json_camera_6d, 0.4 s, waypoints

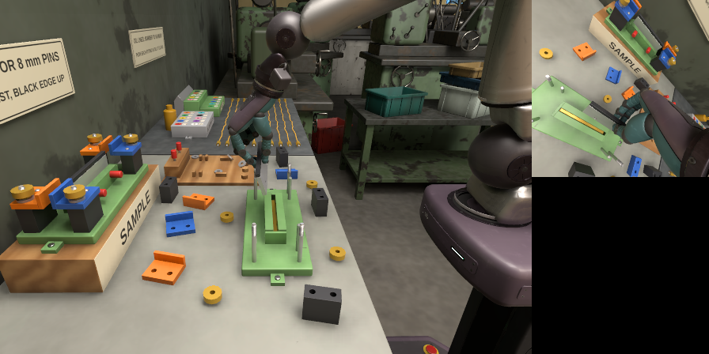R -14 -37 668, 28 81 51, -96 24 14, 3, tips 15 37 124, 23 55 125, 5 55 125, -10 43 56, -22 42 51. Base. Camera 408, 1 -90 -44
{"arm": {"position": [-0.014, -0.037, 0.668], "rotation": [0.004, 0.532, -0.847, -0.961, 0.237, 0.144], "gripper": 0.003, "thumb": [0.015, 0.037, 0.124], "index": [0.023, 0.055, 0.125], "middle": [0.005, 0.055, 0.125], "ring": [-0.010, 0.043, 0.056], "little": [-0.022, 0.042, 0.051]}, "base": [0.000, 0.000, 0.000]}

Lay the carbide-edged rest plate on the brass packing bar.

{"arm": {"position": [0.004, 0.009, 0.661], "rotation": [0.012, 0.547, -0.837, -0.942, 0.286, 0.173], "gripper": 0.000, "thumb": [0.017, 0.056, 0.117], "index": [0.021, 0.045, 0.121], "middle": [0.005, 0.045, 0.120], "ring": [-0.010, 0.043, 0.056], "little": [-0.021, 0.041, 0.052]}, "base": [0.000, 0.000, 0.000]}
